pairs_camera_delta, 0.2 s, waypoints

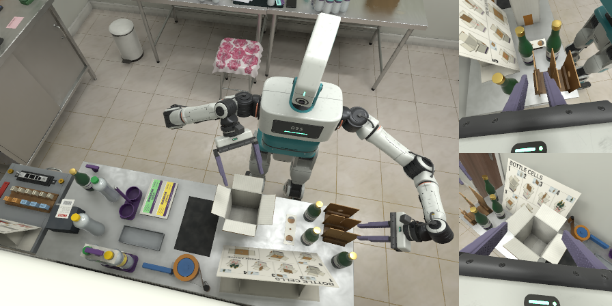R 51 86 1023, 25 92 30, -94 30 -14, 128. L 519 311 1085, -61 23 76, 25 -85 46, 36. Base. Camera 1315, -2 -48 -88

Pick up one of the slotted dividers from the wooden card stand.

R: position x=+0 y=+0 z=+0 | L: position x=-6 y=+10 z=+21 | base forward=+0 left=+0 turn_left=+0.0
